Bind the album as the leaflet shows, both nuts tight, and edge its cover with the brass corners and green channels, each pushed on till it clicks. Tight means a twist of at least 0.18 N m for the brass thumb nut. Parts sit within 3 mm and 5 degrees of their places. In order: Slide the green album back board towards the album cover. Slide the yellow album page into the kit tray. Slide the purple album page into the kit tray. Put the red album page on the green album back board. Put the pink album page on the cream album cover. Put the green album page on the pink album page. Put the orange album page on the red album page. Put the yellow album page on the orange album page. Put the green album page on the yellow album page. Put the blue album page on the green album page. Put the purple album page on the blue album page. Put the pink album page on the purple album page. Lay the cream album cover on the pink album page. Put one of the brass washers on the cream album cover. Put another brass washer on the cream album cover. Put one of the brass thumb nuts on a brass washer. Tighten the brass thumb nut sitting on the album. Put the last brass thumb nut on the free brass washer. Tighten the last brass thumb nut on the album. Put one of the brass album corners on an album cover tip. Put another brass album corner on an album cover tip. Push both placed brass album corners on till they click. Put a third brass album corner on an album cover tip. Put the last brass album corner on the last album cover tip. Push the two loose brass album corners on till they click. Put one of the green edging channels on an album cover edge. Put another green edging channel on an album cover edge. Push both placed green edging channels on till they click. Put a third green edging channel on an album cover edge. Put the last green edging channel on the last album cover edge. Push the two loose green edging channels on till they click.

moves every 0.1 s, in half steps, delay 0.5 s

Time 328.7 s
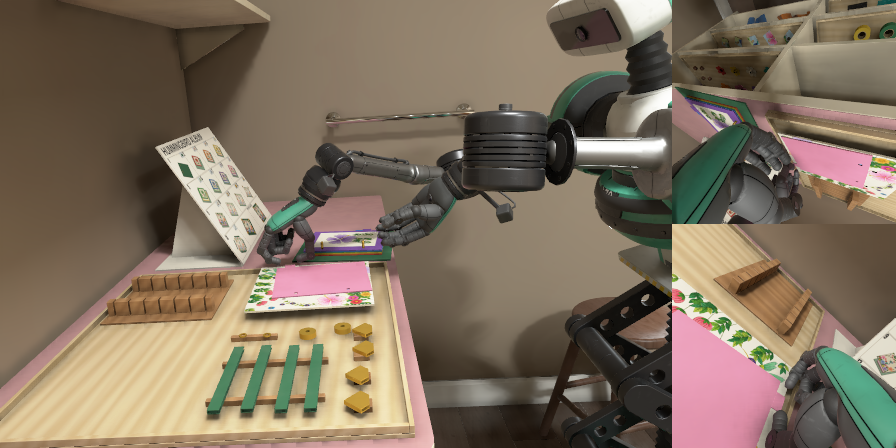C515 R471587510500600500400500496016t517525606i517569608m506543574r490540566l479539559e566557557 L520569497405517474505426433036t515479624i521427625m504428625r487427621l473425609e548523415

Ri500499500
Rt500505500i500495500
hold
Ri501495500
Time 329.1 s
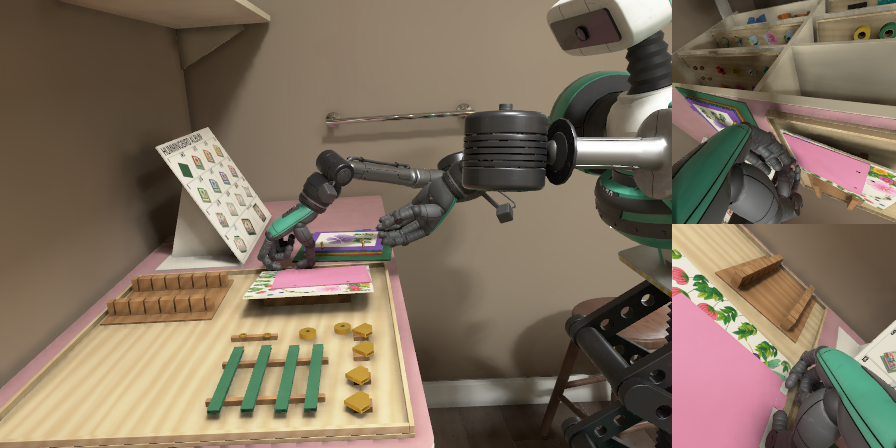C515 R471590511500600500400500496015t517525606i517568608m506543574r490540566l479539559e567558557 L520569497405517474505426433036t515479624i521427625m504428625r487427621l473425609e548523415

Ri501495500
Rt500501500i500495500
Rt500502500i500495500
Rt500497500i500495500
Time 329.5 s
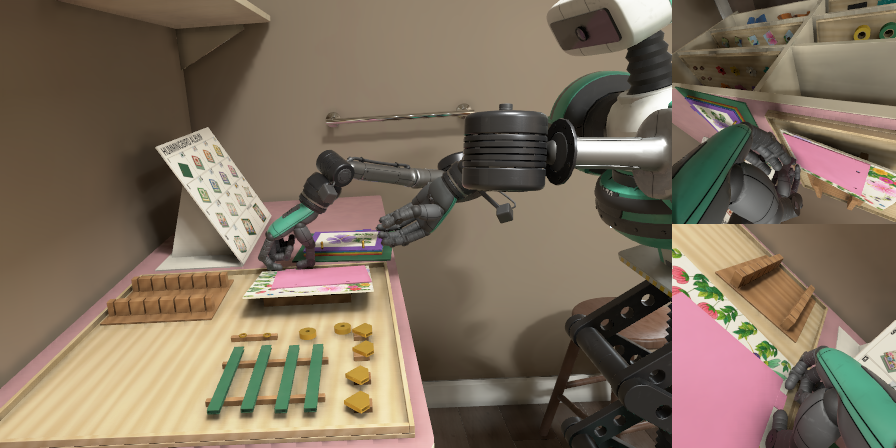C515 R471590511500600500400500496010t517528606i517565608m506543574r490540566l479539559e567558557 L520569497405517474505426433036t515479624i521427625m504428625r487427621l473425609e548523415

Rt501503499i501496498m500500499
Rt501504499i501496498m500500498r500500499l500501499
Rt501505499r500500498l500501498
Rt500504499i500497499m500500498
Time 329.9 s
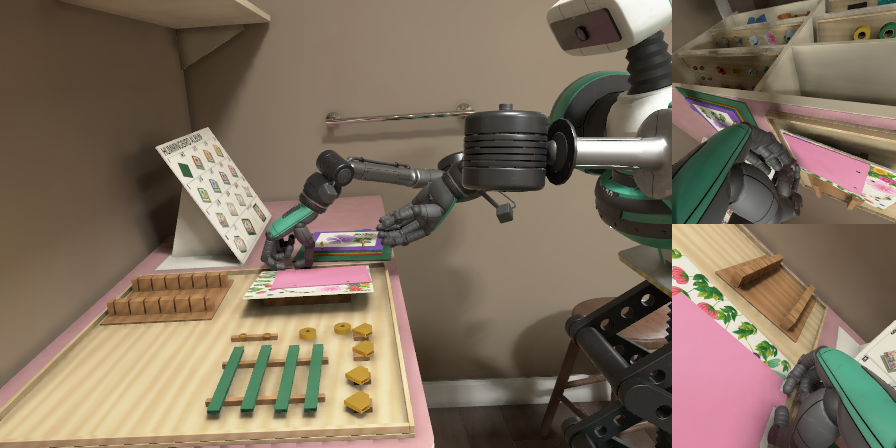C515 R471590511500600500400500496006t517530606i518561608m506543574r490540566l479539559e567558557 L520569497405517474505426433036t515479624i521427625m504428625r487427621l473425609e548523415

Rt500503499i500496499m500500498r500500498
Rt500503499l500500499
Rt500501500i500499499
Rt500495502i499507501m500500502r500500501l500500501
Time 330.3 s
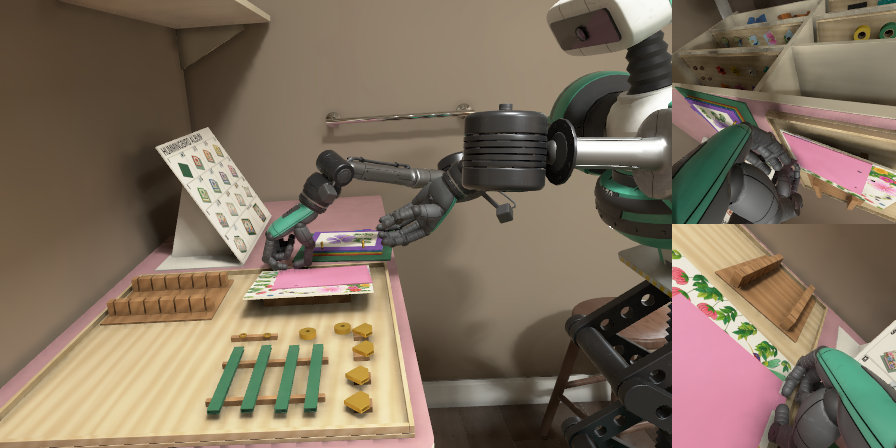C515 R471590511500600500400500496002t518533605i519557607m506543573r490540565l479539559e567558557 L520569497405517474505426433036t515479624i521427625m504428625r487427621l473425609e548523415

Rt499490503i498513502r500500502l500500502
Rt499489502i498514501m500500502
Rt499490502i499509501m500500502r500500502
Rt500493501
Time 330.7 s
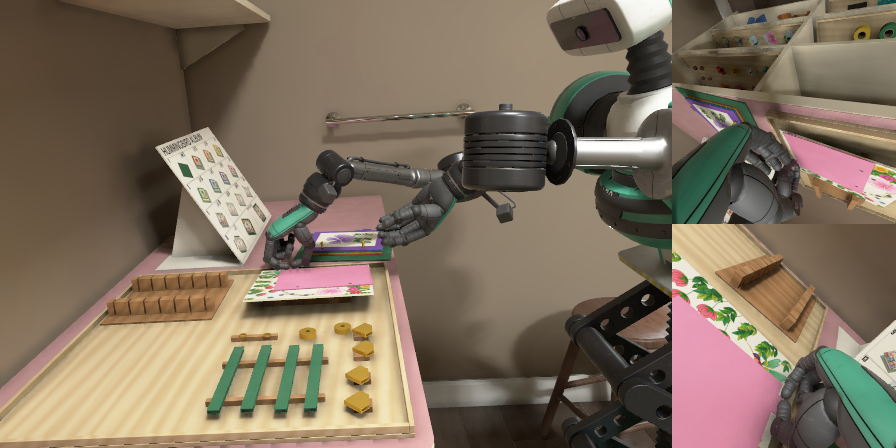C515 R471590511500600500400500496000t518537604i519554606m506543571r490540563l479540557e567558557 L520569497405517474505426433036t515479624i521427625m504428625r487427621l473425609e548523415

Rt500495500i500501500l501499501
hold
Rt500498500
Rt500501500
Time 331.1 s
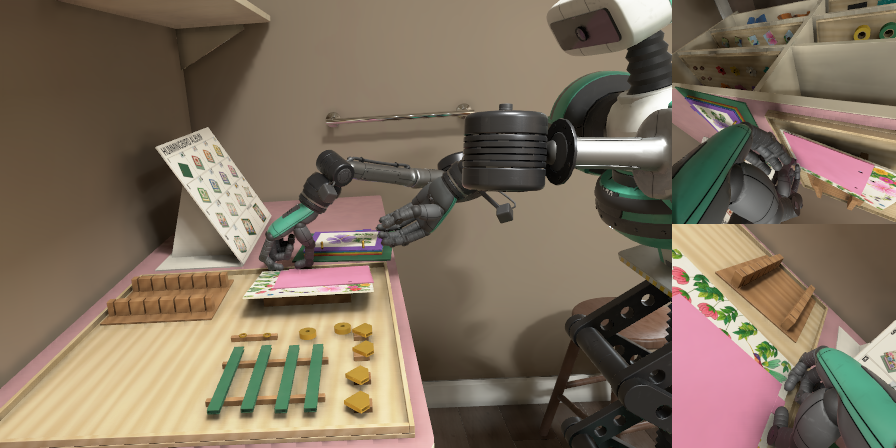C515 R471590511500600500400500496012t517528606i517567607m506543573r490540565l478540559e567558557 L520569497405517474505426433036t515479624i521427625m504428625r487427621l473425609e548523415

Rt500503500
hold
hold
R500494500i500500501
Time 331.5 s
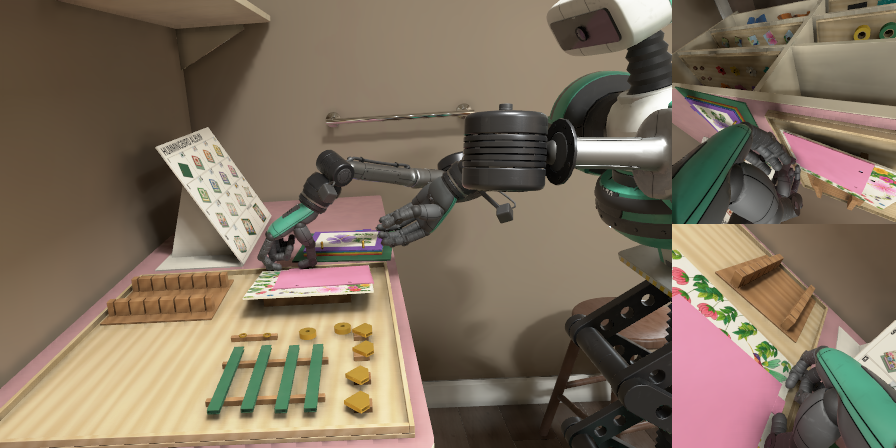C515 R471590511500600500400500496019t517522606i517569607m506543574r490540566l479539560e567558557 L520569497405517474505426433036t515479624i521427625m504428625r487427621l473425609e548523415

R499468497e493482502
R500440492e487470500
R502426482
R503432471
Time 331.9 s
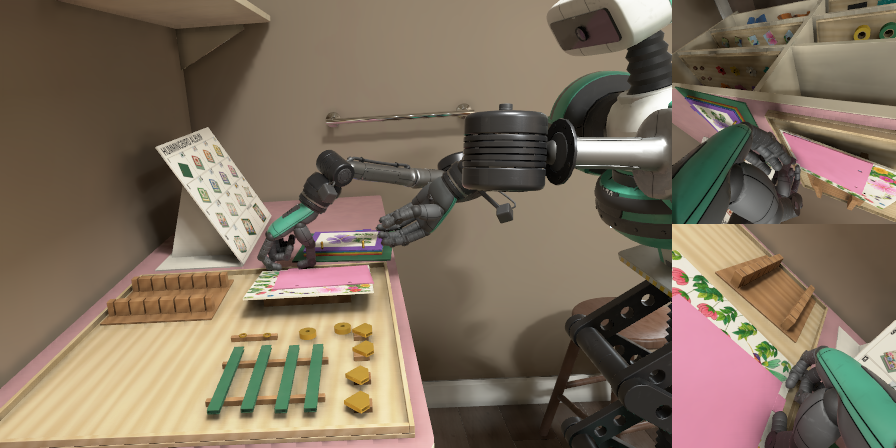C515 R471590511500600500400500496016t517524606i517569607m506543574r490540566l479539560e567558557 L520569497405517474505426433036t515479624i521427625m504428625r487427621l473425609e548523415

R500458479
hold
hold
hold
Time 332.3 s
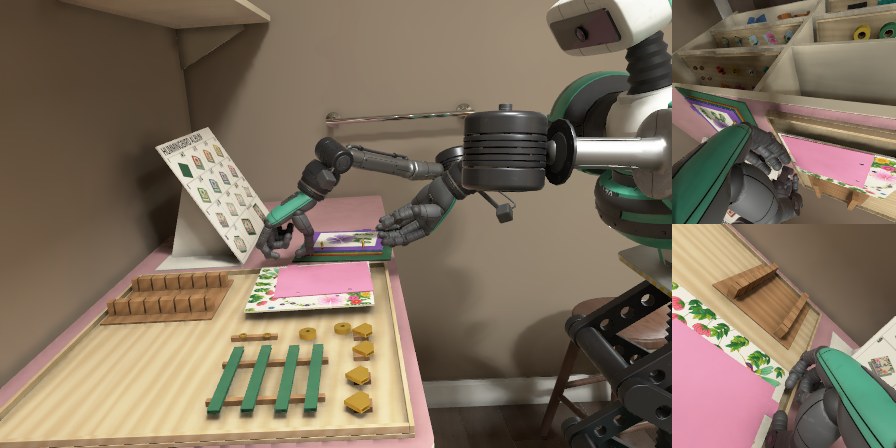C515 R471579509500600500400500496016t517525606i517569608m506543574r490540566l479539560e565553556 L520569497405517474505426433036t515479624i521427625m504428625r487427621l473425609e548523415

hold
hold
R504526514
R506552527500502500500
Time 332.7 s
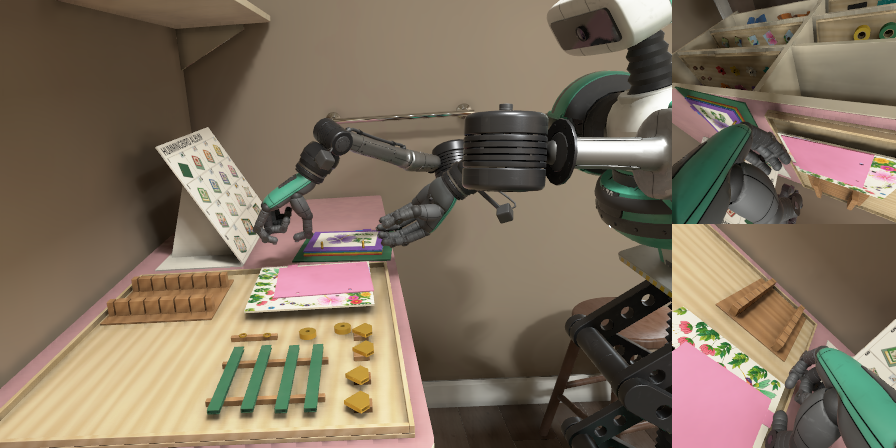C515 R471574506500600500400500496016t517525606i517569608m506543574r490540566l479539560e563551554 L520569497405517474505426433036t515479624i521427625m504428625r487427621l473425609e548523415

R507560525
R504548514
R503534505
R502522501
R500516500
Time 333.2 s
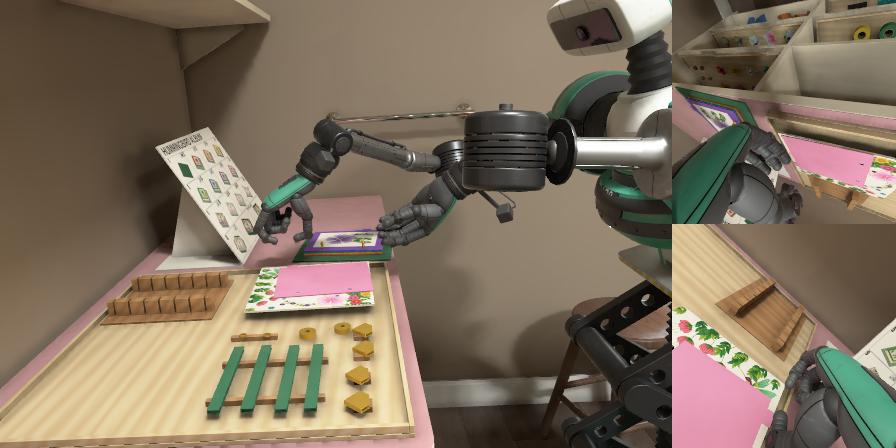C515 R472578508500600500400500496016t517525606i517569608m506543574r490540566l479539560e565554557 L520569497405517474505426433036t515479624i521427625m504428625r487427621l473425609e548523415

R500514500
R500510500
hold
Ri500500499
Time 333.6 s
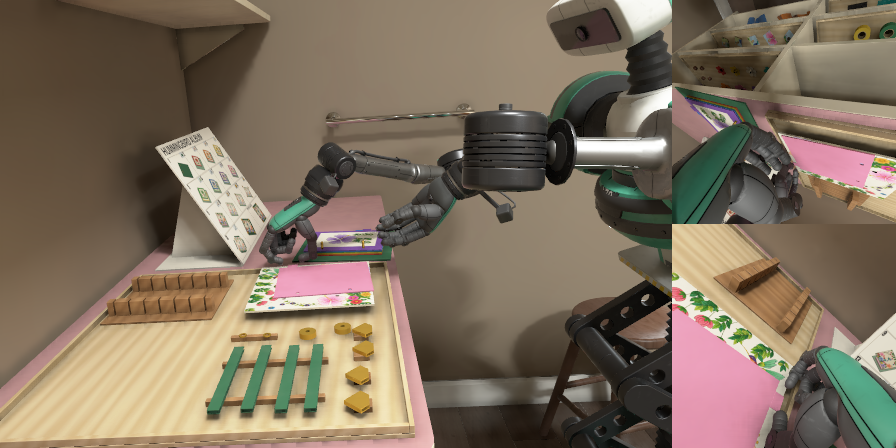C515 R472587511500600500400500497016t517525606i517569608m506543574r490540566l479539560e567557558 L520569497405517474505426433036t515479624i521427625m504428625r487427621l473425609e548523415

hold
hold
Ri499501500
Rt500505500i500496501
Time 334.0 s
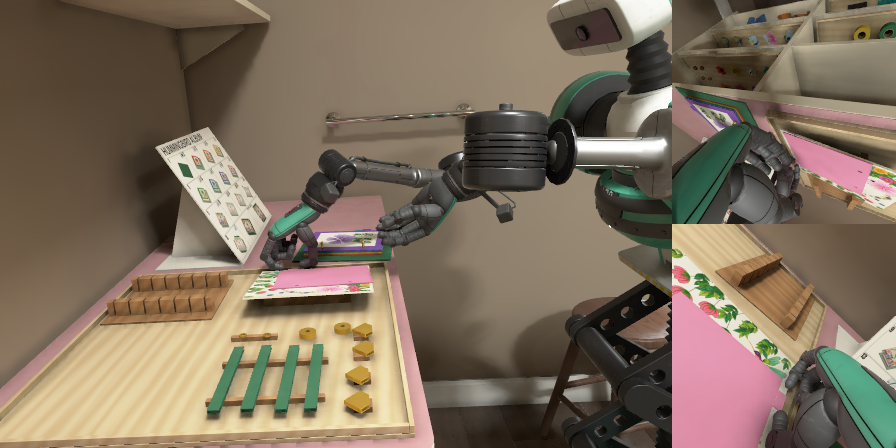C515 R472590511500600500400500497015t517525606i517569608m506543574r490540566l479539560e567558558 L520569497405517474505426433036t515479624i521427625m504428625r487427621l473425609e548523415

hold
hold
Ri501495500
Rt501501500i501495500
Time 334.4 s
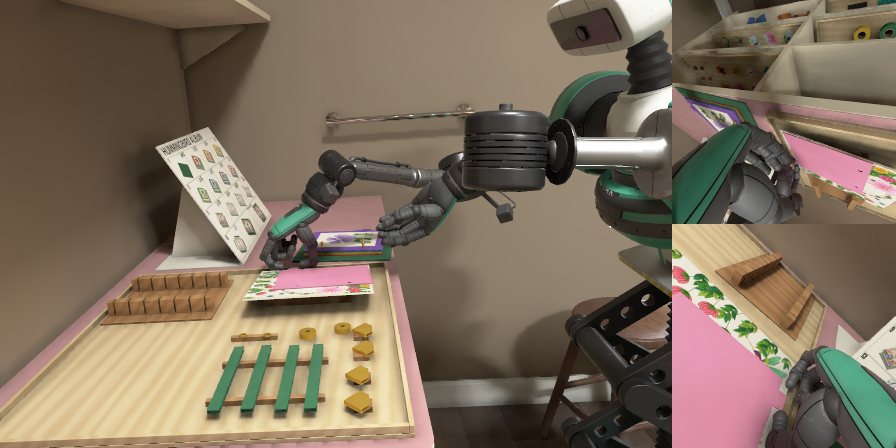C515 R472590511500600500400500497015t517525606i517568607m506543574r490540566l479539560e567558558 L520569497405517474505426433036t515479624i521427625m504428625r487427621l473425609e548523415

Rt501502500i501495500
Rt500503500i500495500
Rt500503500i500495500
Rt500503500i499500500
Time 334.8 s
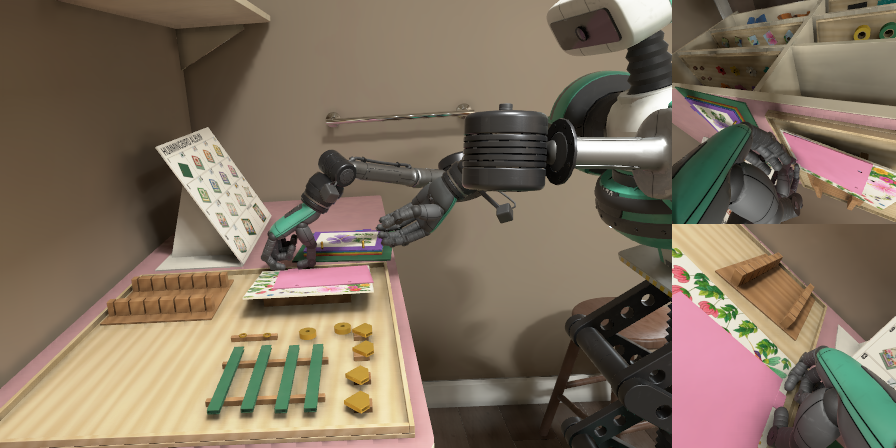C515 R472590511500600500400500497009t517529606i517565608m506543574r490540566l479539560e567558558 L520569497405517474505426433036t515479624i521427625m504428625r487427621l473425609e548523415

Rt500503500i500501500
Rt500503500
Rt500503500i500501500
Rt500503501
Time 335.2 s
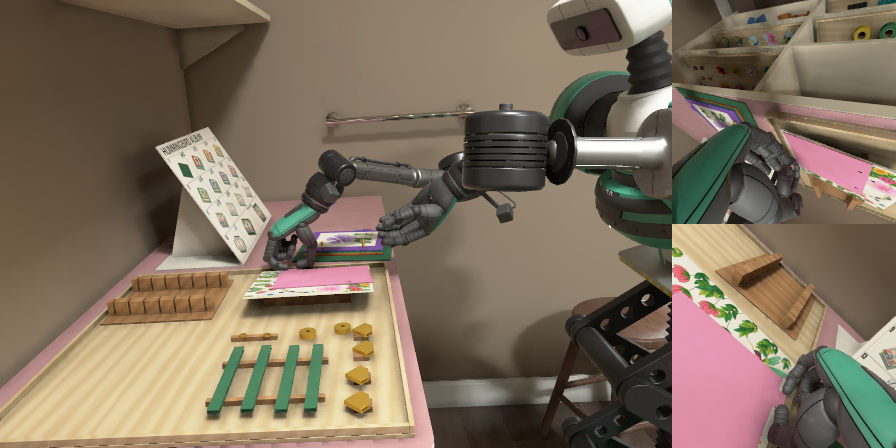C515 R472590511500600500400500497004t518532606i518560608m506543574r490540566l479539560e567558558 L520569497405517474505426433036t515479624i521427625m504428625r487427621l473425609e548523415

hold
Rt500502501
Rt500502500
Rt500503500
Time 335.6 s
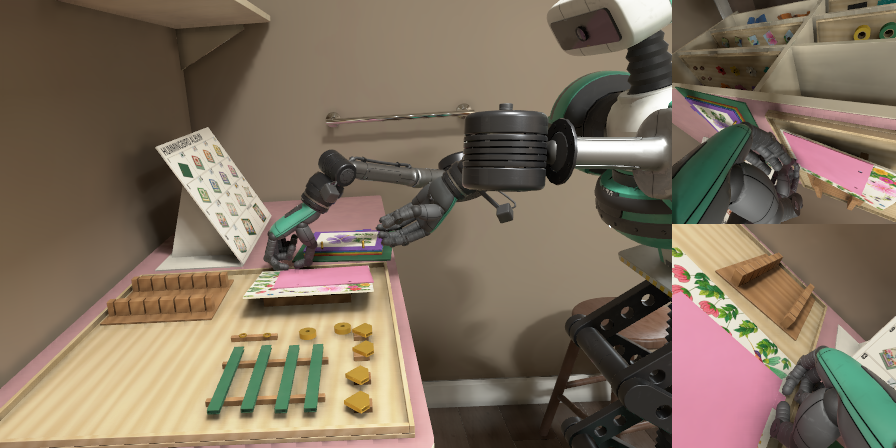C515 R472590511500600500400500497000t517536606i518559608m506543574r490540566l479539560e567558558 L520569497405517474505426433036t515479624i521427625m504428625r487427621l473425609e548523415

Rt500503500
Rt500503500
Rt501501498i501496498
Rt502510493i502488493m500500498r500500498l500501498
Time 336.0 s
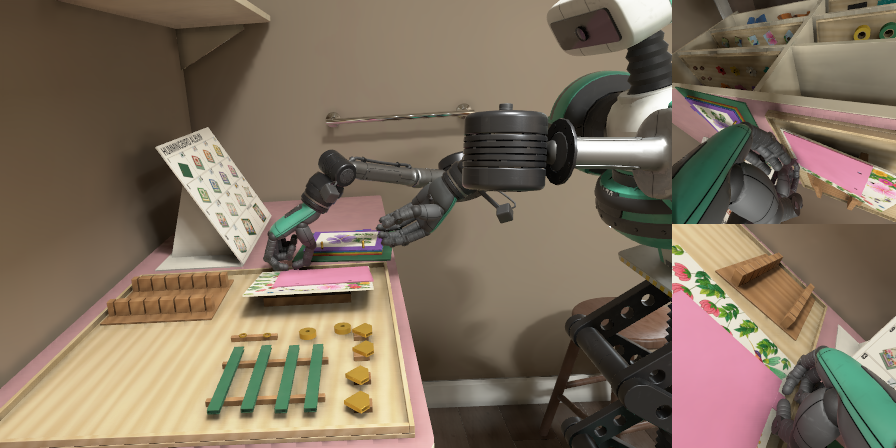C515 R472590511500600500400500497000t517539607i518560608m506543574r490540566l479539560e567558558 L520569497405517474505426433036t515479624i521427625m504428625r487427621l473425609e548523415

Rt503517487i504481488m500500497r500500497l500500497
Rt502514491i503486492m500500497
Rt501510494i502489495m500500497r500500497l501500497
Rt500498502i500502502m500500503r499500503l500500502
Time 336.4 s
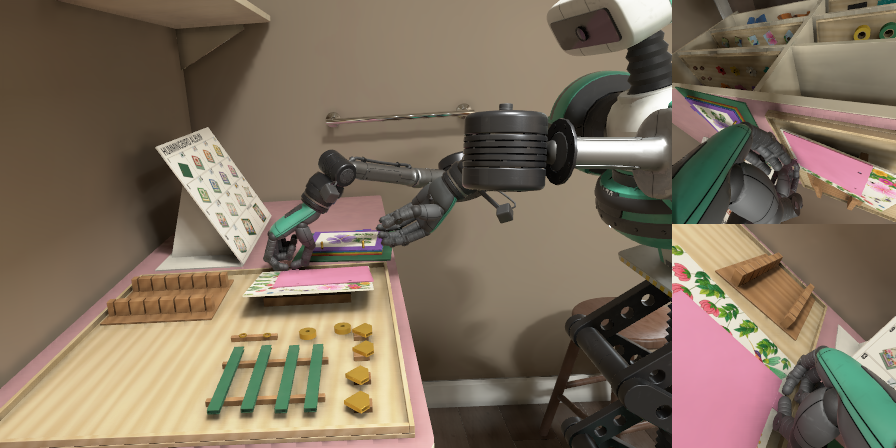C515 R472590511500600500400500497000t517542606i518559608m506543574r490540566l479539560e567558558 L520569497405517474505426433036t515479624i521427625m504428625r487427621l473425609e548523415

Rt500501500i500498500r499500503
Rt501509495i501491495m500500501r500500501l500500501
Rt503518488i503482488m500500497r500500497l500500498
Rt504520485i504481485l501500497
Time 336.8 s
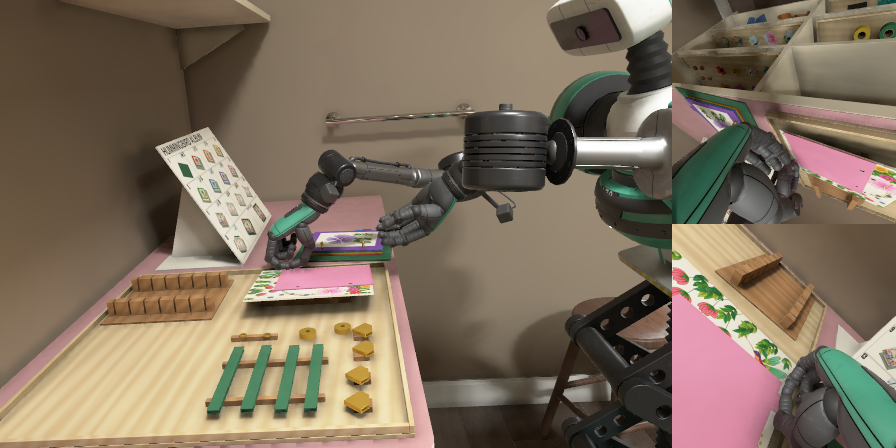C515 R472590511500600500400500497000t518544605i519555607m507543571r491540563l479539557e567558558 L520569497405517474505426433036t515479624i521427625m504428625r487427621l473425609e548523415

Ri503481486m500500497r500500497
Rm500500497r500500497l501501498
Rm500500497l501501498
Rm500500497r500500497l500500498
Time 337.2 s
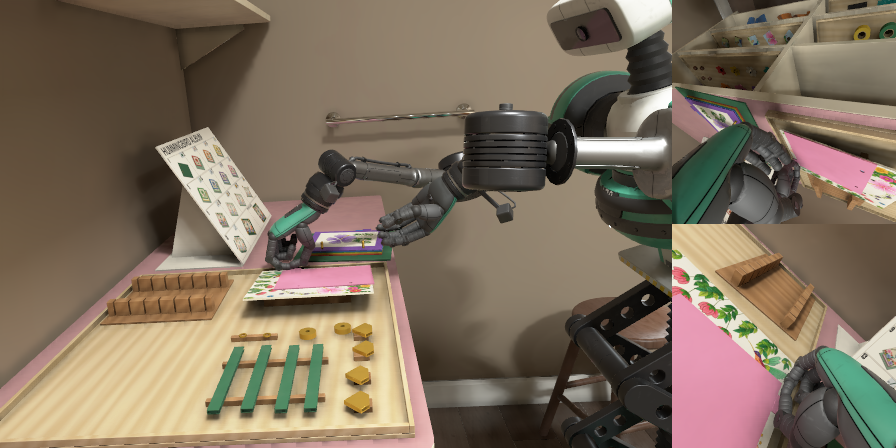C515 R472590511500600500400500497000t518545605i520554607m507543572r490540564l479539558e567558558 L520569497405517474505426433036t515479624i521427625m504428625r487427621l473425609e548523415

Rm500500497l500500498
Rm500500497r500501497l500500498
Rl500501498
Rm500501498
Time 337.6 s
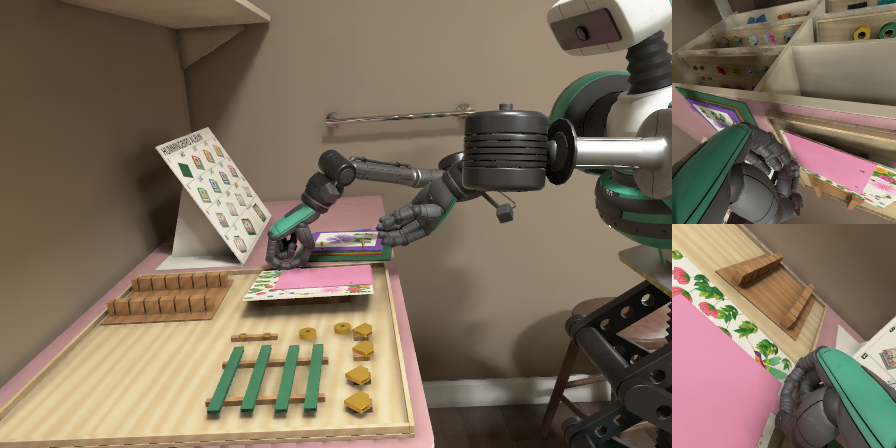C515 R472590511500600500400500497000t517545605i519554607m507543568r490540560l479540554e567558558 L520569497405517474505426433036t515479624i521427625m504428625r487427621l473425609e548523415

Rr500501499l500501499
Rm500501499
Rt504516488i504484488m500500501r500501500l500501500
Rt502502497i501497496m500499505r499500503l501499503
Rt501487500i499511500m500500507r500499508l501498507
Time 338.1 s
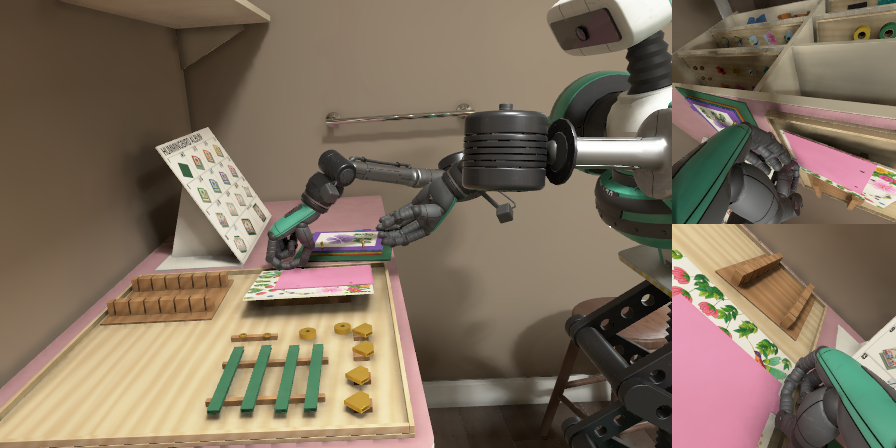C515 R472590511500600500400500497000t517545605i519554607m507544564r490541557l479540552e567558558 L520569497405517474505426433036t515479624i521427625m504428625r487427621l473425609e548523415

Rt500481503i498515501m500500505r500500506l500499505
Rt500483503r500500504l500499503
Rt499487502i498508501m499500505r500500502l500500502
Rt500492501
Ri500501500r500500502l500500502
Rm500500501r500499501
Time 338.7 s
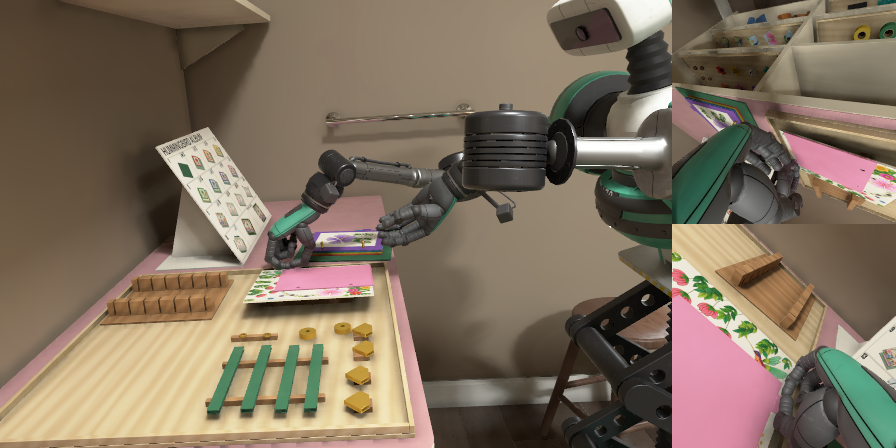C515 R472590511500600500400500497002t518535605i518562606m507544570r490541563l479539557e567558558 L520569497405517474505426433036t515479624i521427625m504428625r487427621l473425609e548523415

Ri500499500
Rt500502500
Rt500503499
hold
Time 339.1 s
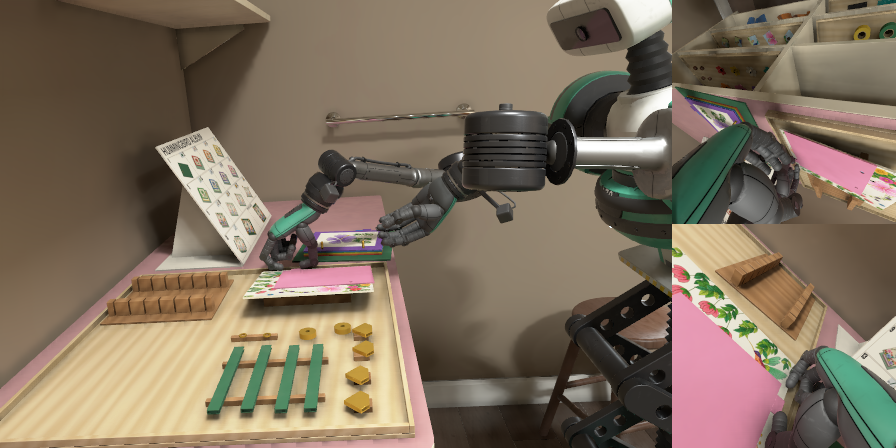C515 R472590511500600500400500497019t517523607i517570607m506544574r490541565l479539559e567558558 L520569497405517474505426433036t515479624i521427625m504428625r487427621l473425609e548523415

R501480498
R501448496t500501500i500499501
R500428485
R500428473
R501448475
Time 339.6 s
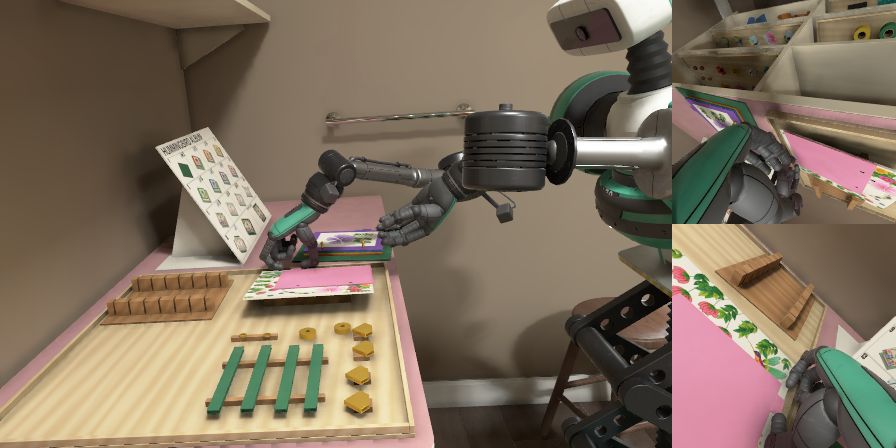C515 R472590511500600500400500497018t517523607i517569607m506544574r490540566l478539560e567558558 L520569497405517474505426433036t515479624i521427625m504428625r487427621l473425609e548523415

R502476488i500500499
hold
hold
R504502499
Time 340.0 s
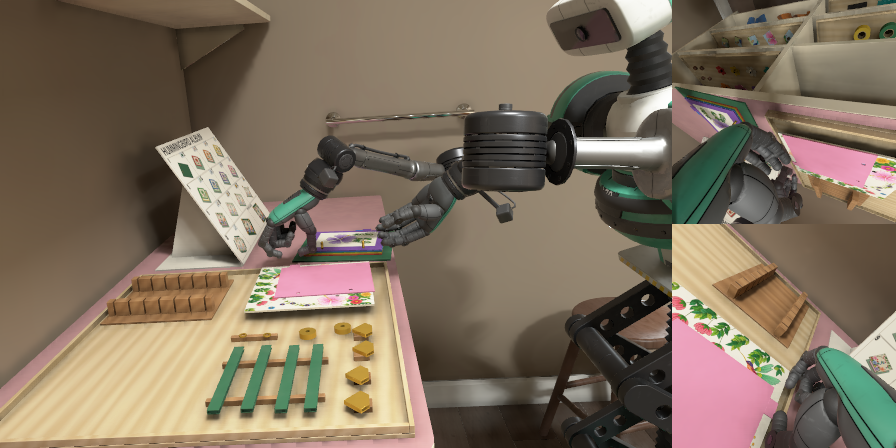C515 R472579509500600500400500497016t517525606i517569608m506544574r490540566l478539560e564553556 L520569497405517474505426433036t515479624i521427625m504428625r487427621l473425609e548523415

R525514487
R548528475
R560534471
R561536471
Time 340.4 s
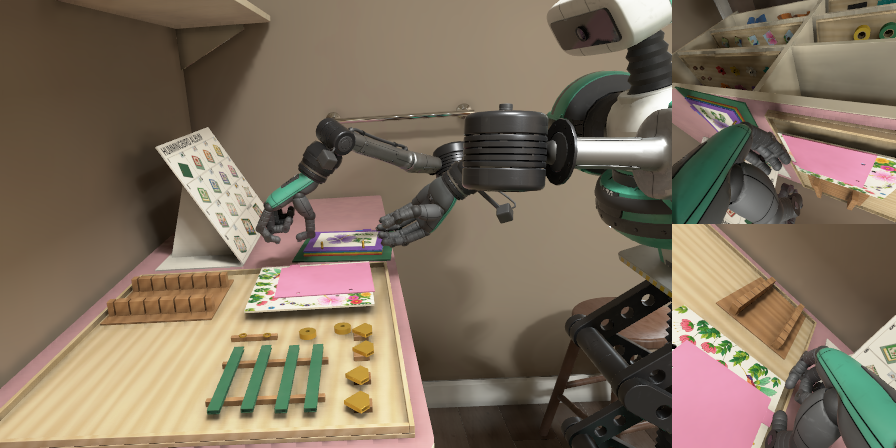C515 R473574506500600500400500497016t517525606i517568607m506544574r490540566l478539560e564552555 L520569497405517474505426433036t515479624i521427625m504428625r487427621l473425609e548523415

R550536476e518520516
R535536484
R518530491
R506520495
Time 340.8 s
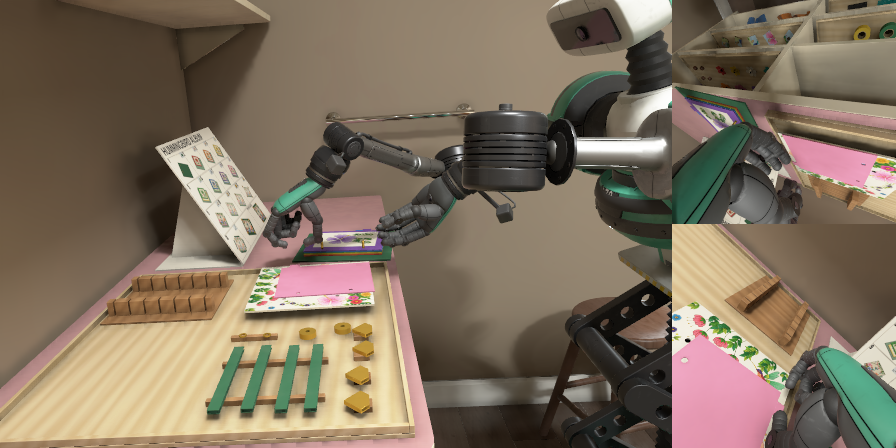C515 R478577503500600500400500497016t517525606i517569607m506544574r490540566l478539560e566555557 L520569497405517474505426433036t515479624i521427625m504428625r487427621l473425609e548523415

R500510500
hold
Ri500501501
hold
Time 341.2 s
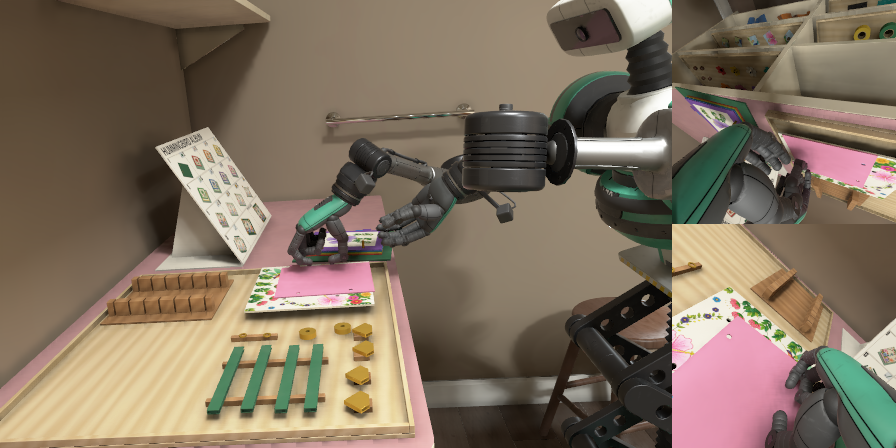C515 R488585499500600500400500497016t517525606i517569607m506544574r490540566l478539560e570560560 L520569497405517474505426433036t515479624i521427625m504428625r487427621l473425609e548523415

hold
R502502507
R500502513
R501502517
R501502517i499501502
R501502517
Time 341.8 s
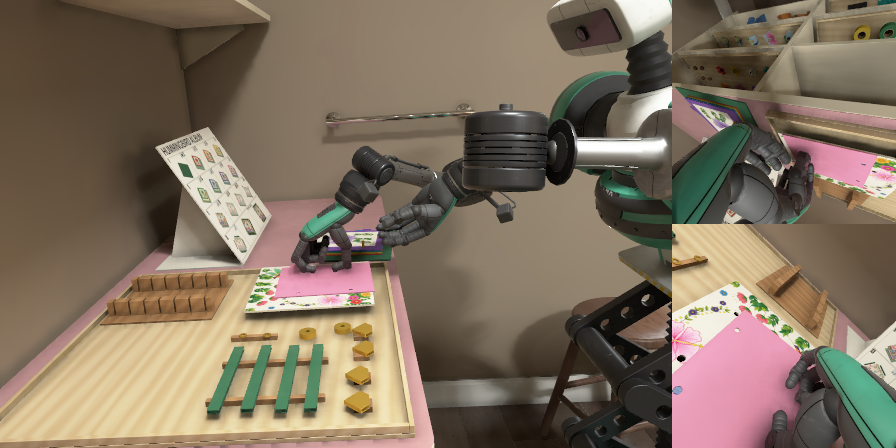C515 R489587498500600500400500497016t517525606i517568607m506544574r490540566l478539560e570561560 L520569497405517474505426433036t515479624i521427625m504428625r487427621l473425609e548523415

R500502515
R501504511i499502501
hold
hold
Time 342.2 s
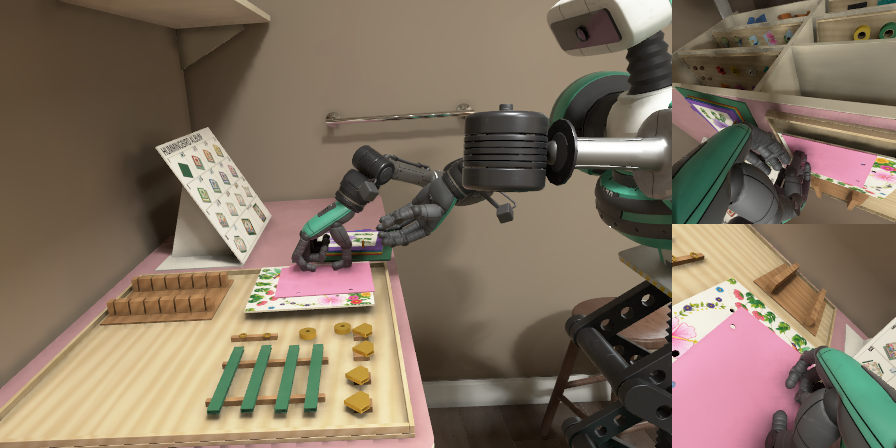C515 R489587501500600500400500497016t517525606i517568607m506544574r490540566l478539560e572561562 L520569497405517474505426433036t515479624i521427625m504428625r487427621l473425609e548523415

R499502502
hold
R499500504
R501492517
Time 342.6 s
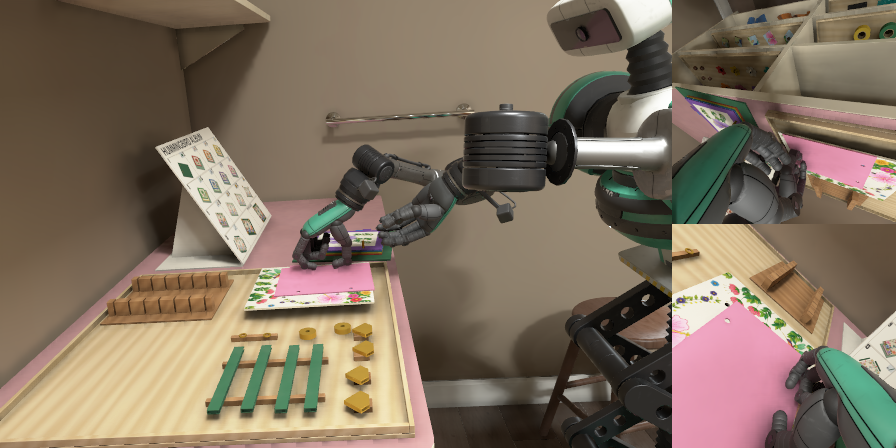C515 R489588503500600500400500497016t517525606i517569608m506544574r490540566l478539560e572561563 L520569497405517474505426433036t515479624i521427625m504428625r487427621l473425609e548523415

R497480530501502498500
R474464530500504500500
R446452525502504501500i500499499
R432450516500504500500
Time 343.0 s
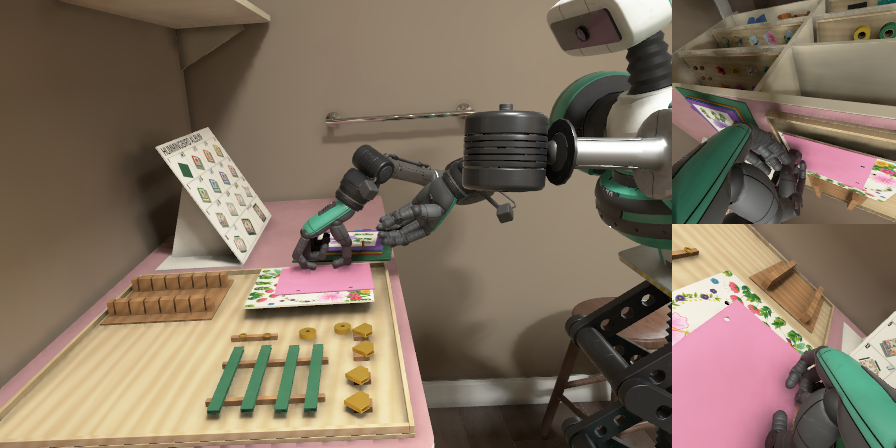C515 R489587503500600500400500497016t517525606i517569608m506544574r490540566l478539560e572561563 L520569497405517474505426433036t515479624i521427625m504428625r487427621l473425609e548523415

R431454512
R456470507
hold
R500498500
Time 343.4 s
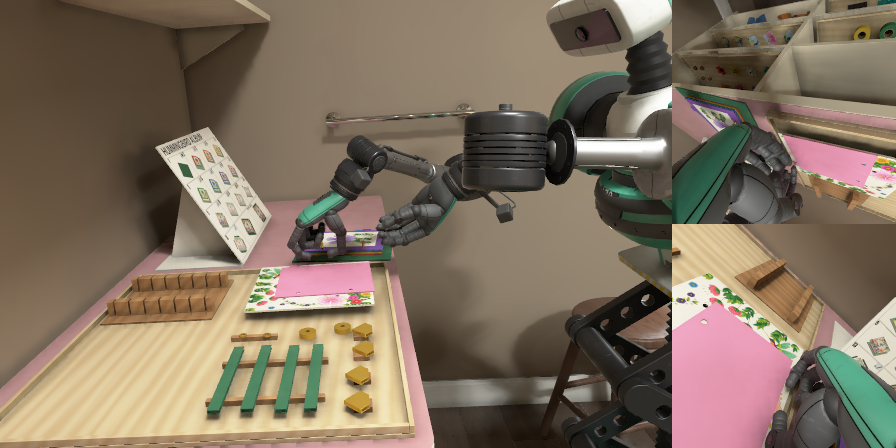C515 R485582508500600500400500499017t517525606i517570609m506544574r490540566l478539560e572559564 L520569497405517474505426433036t515479624i521427625m504428625r487427621l473425609e548523415

hold
Re501492504
Re499480510
Re499470516
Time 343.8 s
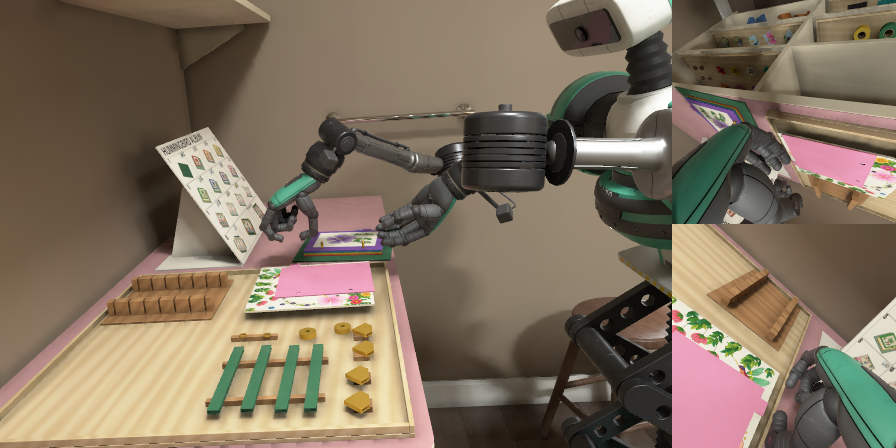C515 R474575511501600500400501500016t517525606i517569608m506544574r490540566l478539560e565553557 L520569497405517474505426433036t515479624i521427625m504428625r487427621l473425609e548523415

Re498464518
Re498462518
R506504481e496474507
R517512447499500502500e492494487
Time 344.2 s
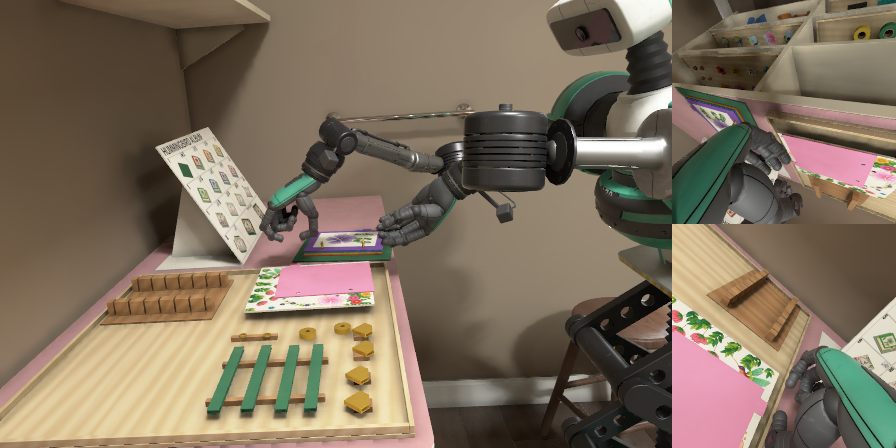C515 R474575510501600500400501500016t517525606i517569608m506544574r490540566l478539560e565552558 L520569497405517474505426433036t515479624i521427625m504428625r487427621l473425609e548523415

R525516422e488508473
R528518410501500503500e484512464
R528522412e483514459
R526518412499500504500e484512457
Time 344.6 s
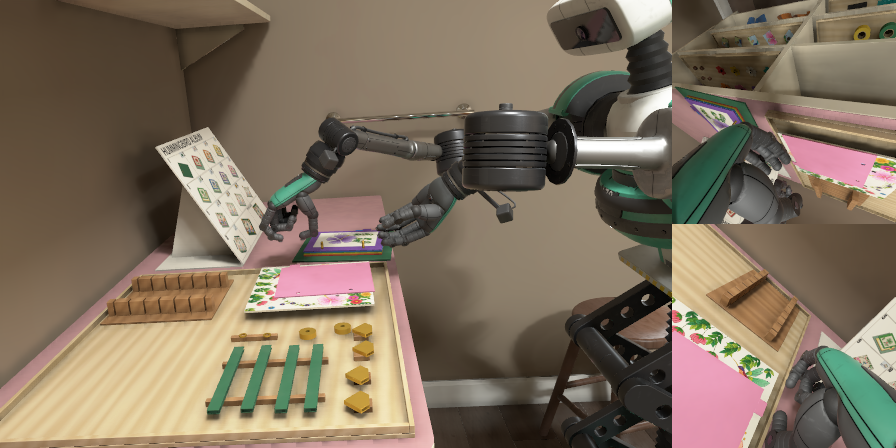C515 R474575509500600500400500500016t517525606i517569608m506544574r490540566l478539560e565544562 L520569497405517474505426433036t515479624i521427625m504428625r487427621l473425609e548523415

R527518414e485512453
R528518412499500502500e485510449
R524522424501500503500
R518530443
